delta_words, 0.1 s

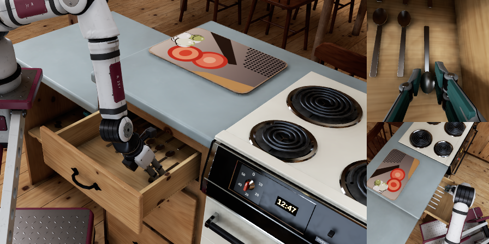R -24 953 1070, 42 86 29, 74 -14 -66, 24. Camera 977, 4 58 82, 100 -6 0

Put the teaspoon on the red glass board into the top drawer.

R down 1 tipaway 0 open 15
